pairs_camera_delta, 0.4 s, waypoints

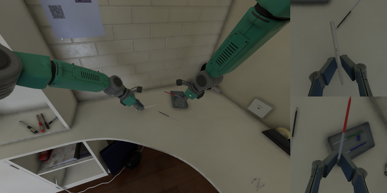R 220 9 624, -13 37 92, 59 -71 37, 5. L -20 64 628, 61 53 59, 22 60 -77, 9. Base. Camera 499, 0 -78 -63

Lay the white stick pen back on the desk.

R: position x=+2 y=+3 z=+14 rotation rx=-1.4 ry=+9.8 rz=+14.5 grip=-5 | L: position x=-3 y=+1 z=+4 rotation rx=-0.7 ry=-4.6 rz=+0.5 grip=-9 | base forward=+0 left=-1 turn_left=+0.0
